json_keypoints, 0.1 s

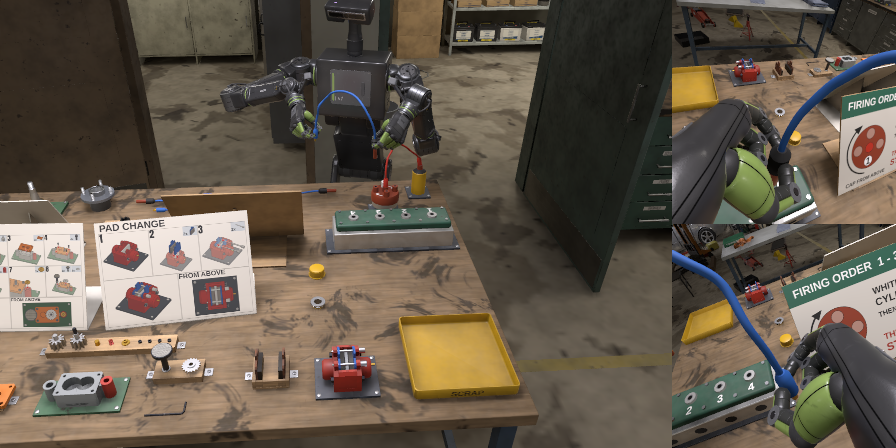R 510 -29 308, 20 76 -62, 96 -27 -1, 4, tips 18 34 106, 18 61 107, 6 45 63, -10 43 56, -22 42 50. L 607 176 341, 13 -70 -70, -98 -18 -1, 6, tips 18 -33 106, 18 -64 107, 6 -45 63, -10 -43 56, -22 -42 51. Base. Camera 2203 426 1106, -81 -19 -55, -22 97 0
{"right": {"points": [485.2, -120.0, 382.4, 498.1, -25.5, 308.6, 521.1, -31.9, 308.3], "thumb": [17.7, 34.0, 106.0], "index": [18.2, 60.9, 107.3], "middle": [6.5, 44.9, 62.7], "ring": [-9.9, 43.0, 55.6], "little": [-21.7, 41.9, 50.3]}, "left": {"points": [591.0, 259.3, 425.1, 593.8, 173.2, 340.4, 619.8, 178.0, 340.6], "thumb": [18.1, -33.4, 105.6], "index": [17.9, -64.4, 107.3], "middle": [6.1, -45.1, 62.8], "ring": [-10.5, -42.8, 55.8], "little": [-22.0, -42.2, 50.7]}, "base": [0.0, 0.0, 0.000]}

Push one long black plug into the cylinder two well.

{"right": {"points": [483.2, -115.3, 380.6, 498.1, -21.6, 306.4, 517.6, -27.1, 306.1], "thumb": [18.4, 40.6, 103.1], "index": [19.1, 55.6, 105.0], "ring": [-10.0, 42.9, 55.8], "little": [-22.1, 41.9, 50.1]}, "left": {"points": [590.2, 264.0, 422.5, 596.7, 178.9, 337.5, 616.3, 182.6, 337.7], "thumb": [18.2, -39.3, 102.9], "index": [18.7, -59.3, 105.2], "middle": [6.1, -44.4, 62.6], "ring": [-10.7, -43.1, 55.7], "little": [-21.6, -42.2, 50.6]}, "base": [-0.1, 0.2, 0.000]}
